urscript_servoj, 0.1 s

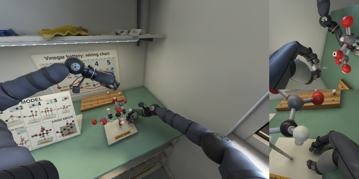R joints 71 -5 -94 51 119 -40 9, 511 231 36, -57 45 -68, 72 68 -15, 22, tips 15 28 124, 24 65 125, 6 65 125, -10 41 66, -22 39 60. L joints 125 83 -108 114 108 -53 -56, 510 328 302, 56 11 -82, -28 96 -6, 14, tips 15 -31 124, 24 -60 125, 7 -61 125, -10 -43 56, -22 -42 51. Torso joints 708. Base. Head 22 33. Camera 128 31 590, 78 31 -54, 37 -93 0
servoj([1.2376, -0.0797, -1.6385, 0.8866, 2.0822, -0.6950, 0.1592]) # right
rq_move(197) # right
set_thumb([0.015, 0.028, 0.124]) # right
set_index([0.024, 0.065, 0.125]) # right
set_middle([0.006, 0.065, 0.125]) # right
set_ring([-0.010, 0.041, 0.066]) # right
set_little([-0.022, 0.039, 0.060]) # right
servoj([2.1788, 1.4544, -1.8806, 1.9828, 1.8919, -0.9239, -0.9705]) # left
rq_move(217) # left
set_thumb([0.015, -0.031, 0.124]) # left
set_index([0.024, -0.060, 0.125]) # left
set_middle([0.007, -0.061, 0.125]) # left
set_ring([-0.010, -0.043, 0.056]) # left
set_little([-0.022, -0.042, 0.051]) # left
set_torso([0.708])
set_base([0.000, 0.000, 0.0000])
set_head([0.3824, 0.5795])

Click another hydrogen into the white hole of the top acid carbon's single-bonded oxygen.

servoj([1.2137, -0.1035, -1.6467, 0.8364, 2.0822, -0.7194, 0.1364]) # right
rq_move(171) # right
set_thumb([0.015, 0.028, 0.125]) # right
set_middle([0.003, 0.085, 0.131]) # right
set_little([-0.021, 0.039, 0.060]) # right
servoj([2.1990, 1.4862, -1.8341, 2.0631, 1.9301, -0.9831, -0.9973]) # left
rq_move(254) # left
set_thumb([0.016, -0.039, 0.122]) # left
set_index([0.023, -0.057, 0.124]) # left
set_middle([0.006, -0.056, 0.123]) # left
set_ring([-0.010, -0.043, 0.057]) # left
set_torso([0.707])
set_base([0.000, 0.000, 0.0003])
set_head([0.3798, 0.5798])
